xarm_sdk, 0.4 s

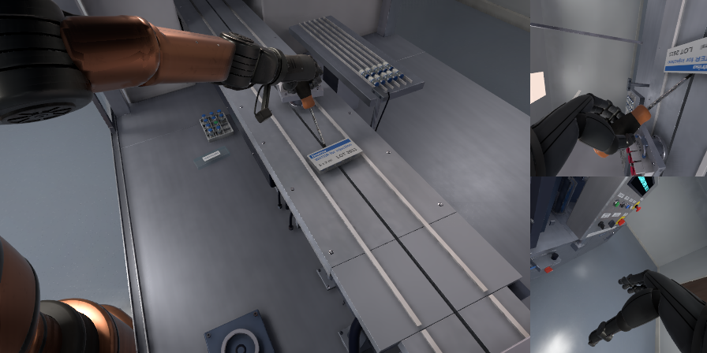R 502 21 1164, 0 0 -100, 100 0 0, 81, tips 13 -10 103, 18 89 104, 3 90 105, -11 90 102. L -93 866 1081, -50 29 -82, -20 -95 -22, 26, tips 12 -19 104, 17 -58 105, 3 -58 105, -10 -57 102. Camera 434 595 1476, -63 19 -76, 38 92 -8
right.set_servo_cartesian([501.8, 21.1, 1164.1, 180.0, 0.0, 90.0])
right.set_gripper_position(850)
right.move_thumb(12.5, -10.3, 103.3)
right.move_index(17.8, 89.0, 104.3)
right.move_middle(3.3, 89.6, 105.3)
right.move_ring(-10.6, 89.9, 102.2)
left.set_servo_cartesian([-93.2, 866.2, 1080.5, -165.1, 32.3, -3.9])
left.set_gripper_position(277)
left.move_thumb(11.8, -19.0, 104.2)
left.move_index(17.1, -58.0, 105.2)
left.move_middle(3.2, -57.7, 105.2)
left.move_ring(-10.2, -56.5, 102.4)

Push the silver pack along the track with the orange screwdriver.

right.set_servo_cartesian([501.6, 20.8, 1164.3, 180.0, 0.0, 90.0])
left.set_servo_cartesian([-32.9, 866.4, 1080.9, -165.2, 32.3, -3.9])
left.set_gripper_position(121)
left.move_thumb(12.7, -41.0, 97.2)
left.move_index(16.9, -46.3, 102.0)
left.move_middle(3.5, -52.1, 103.5)
left.move_ring(-10.2, -51.5, 100.4)
